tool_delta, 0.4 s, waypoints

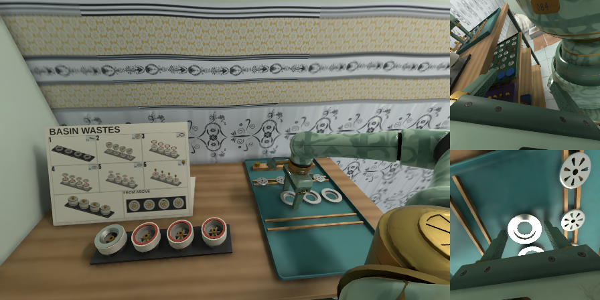R 229 483 450, 0 100 1, -8 -1 100, 75. L -142 523 9, 84 45 30, -6 63 -77, 110. Base. Head -43 33. Camera 505, 0 54 84, 100 0 0

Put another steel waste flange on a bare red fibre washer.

R500500500500500500485 L500500500 B500500500
